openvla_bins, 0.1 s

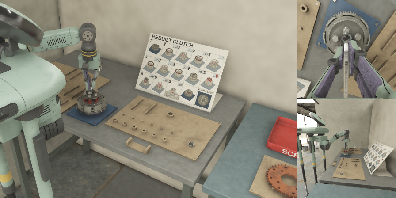R -258 -64 1448, -4 84 54, -100 -8 5, 10. Base. Camera 856, 3 -85 -53

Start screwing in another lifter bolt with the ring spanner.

124 127 129 128 91 106 0 128 128 128
